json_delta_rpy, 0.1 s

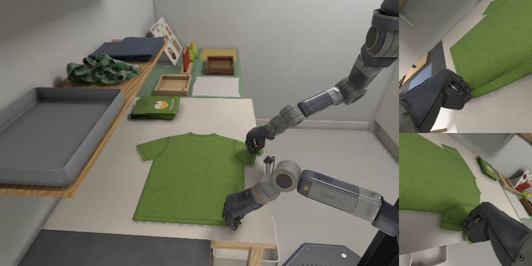R 411 -261 820, 0 0 -100, 85 -52 0, 0, tips 11 48 120, 17 58 125, 3 59 125, -12 53 122, -28 55 109. L 490 68 819, 0 0 -100, -100 1 0, 0, tips 17 -44 122, 22 -58 125, 5 -55 124, -12 -51 122, -28 -54 109. Base. Camera 545 588 1505, 9 -81 -57, -100 -9 -2

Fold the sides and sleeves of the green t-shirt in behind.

{"right": {"position": {"x": -3.9, "y": 0.2, "z": 2.4}, "rotation": {"roll": -0.1, "pitch": -0.1, "yaw": 0.7}}, "left": {"position": {"x": -4.2, "y": 0.7, "z": 2.4}, "index": {"index_x": -0.2, "index_y": 1.5, "index_z": -0.6}}}
